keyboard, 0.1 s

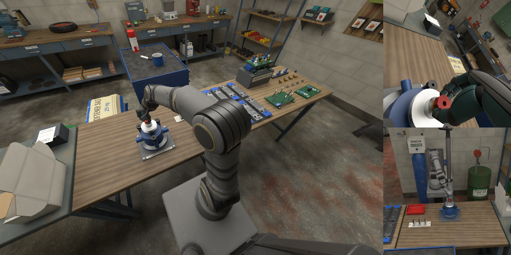R -226 474 431, 2 100 0, -86 2 51, 23, tips 14 20 104, 20 55 105, 6 57 105. Base. Camera 659, 0 78 63, 100 0 0

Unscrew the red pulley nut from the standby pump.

> q12 x15
